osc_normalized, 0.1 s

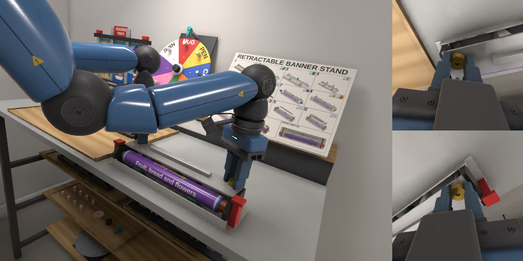R 507 -498 996, 0 0 -100, -46 -89 0, 24. L 513 -188 997, 0 0 -100, -46 -89 0, 25. Base. Camera 52 -643 1258, 82 48 -32, 54 -83 15

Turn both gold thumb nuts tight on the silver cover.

[0.000, 0.000, 0.000, 0.001, 0.003, -0.307, 0.67, 0.000, 0.002, -0.001, 0.001, 0.003, -0.306, 0.68, 0.000, 0.000, 0.000]
